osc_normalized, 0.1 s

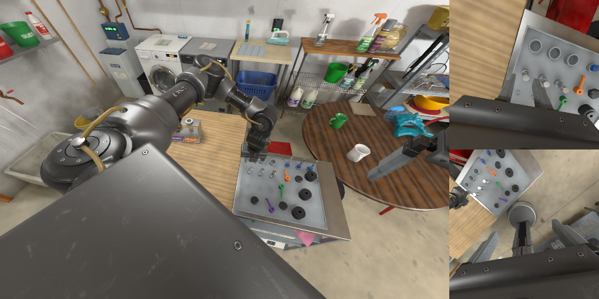R 367 -125 1359, 0 0 -100, 0 -100 0, 110. L 490 219 967, 11 8 -99, 58 -82 0, 35. Base. Head 42 53. Camera 106 48 1588, 45 40 -80, 66 -75 0

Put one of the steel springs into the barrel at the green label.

[0.000, 0.000, 0.000, 0.000, 0.000, 0.000, -1.00, 0.001, -0.009, -0.051, 0.008, -0.004, 0.000, 0.36, 0.000, 0.000, 0.000, 0.000, 0.000]
